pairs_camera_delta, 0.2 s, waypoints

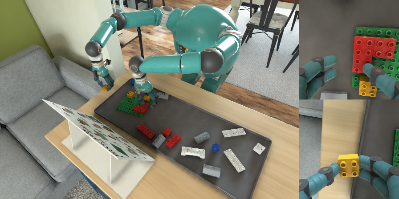R -242 -72 1066, 8 69 72, 89 27 -36, 25, tips 0 -21 145, 12 20 146, -12 21 146. L -8 18 982, 20 72 66, -89 -16 44, 41, tips 0 31 146, 12 -28 147, -12 -28 147. Base. Camera 775, -8 -69 -72

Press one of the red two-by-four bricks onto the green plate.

R: position x=+0 y=+1 z=+0 grip=-15 thumb thumb_x=+0 thumb_y=+30 thumb_z=-14 index index_x=+0 index_y=-27 index_z=-12 middle middle_x=+0 middle_y=-26 middle_z=-12 | L: position x=+4 y=+12 z=+11 rotation rx=+0.0 ry=+0.5 rz=-0.6 grip=-3 thumb thumb_x=+0 thumb_y=-3 thumb_z=+0 index index_x=+0 index_y=+0 index_z=+0 middle middle_x=+0 middle_y=+0 middle_z=+0 | base forward=+0 left=+0 turn_left=+0.0
